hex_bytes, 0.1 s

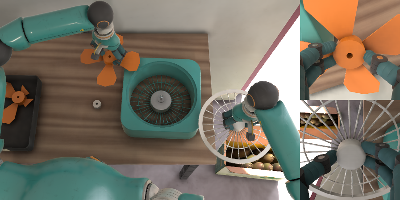R 277 985 288, 1 100 -1, -100 1 2, 31, tips 0 -25 145, 12 23 146, -12 25 146. L -134 1003 530, -1 100 -1, -90 0 44, 36, tips 0 27 145, 12 -26 146, -12 -26 146. Base. Camera 1156, 0 94 35, 100 0 0

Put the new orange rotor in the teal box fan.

800800800800800800DE28008008008008008008008008008276E47FF800800800D56800800800800800800800800800800800800
